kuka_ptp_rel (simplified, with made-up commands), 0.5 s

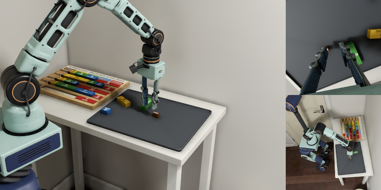R joints 19 34 9 99 -6 48 -10, 527 -107 64, -1 1 -100, -3 100 1, 35. Torso joints 303. Base. Camera -548 -1069 845, 65 60 -46, 69 -73 1

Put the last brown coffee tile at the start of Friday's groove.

PTP_REL {A1 3.46, A2 2.36, A3 1.15, A4 -2.85, A5 -0.83, A6 0.74, A7 -8.53}
